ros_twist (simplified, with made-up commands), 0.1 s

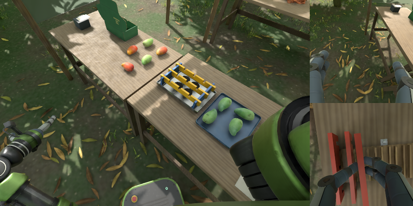R 50 -944 96, -23 -12 -97, -50 86 2, 6, tips 0 -12 144, 12 11 146, -12 11 146. L 470 384 245, 77 28 -57, 34 -94 0, 126, tips 0 75 145, 12 -74 147, -12 -74 147. Base. Head -16 57. Camera 98 -22 808, 53 -15 -84, -27 -96 0

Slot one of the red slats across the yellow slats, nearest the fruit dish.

right_twist: {linear: {x: 0.225, y: 0.041, z: 0.063}, angular: {x: 0.19, y: 0.01, z: 0.25}}
right_gripper: {position: 0.000}
right_thumb: {thumb_x: 0.000, thumb_y: 0.000, thumb_z: 0.000}
right_index: {index_x: 0.000, index_y: 0.000, index_z: 0.000}
right_middle: {middle_x: 0.000, middle_y: 0.000, middle_z: 0.000}
left_twist: {linear: {x: 0.000, y: 0.000, z: 0.000}, angular: {x: 0.00, y: 0.00, z: 0.00}}
left_gripper: {position: 0.126}
left_thumb: {thumb_x: 0.000, thumb_y: 0.000, thumb_z: 0.000}
left_index: {index_x: 0.000, index_y: 0.000, index_z: 0.000}
left_middle: {middle_x: 0.000, middle_y: 0.000, middle_z: 0.000}
cmd_vel: {linear: {x: 0.000, y: 0.000}, angular: {z: 0.00}}
head: {pan: 0.00, tilt: 0.00}
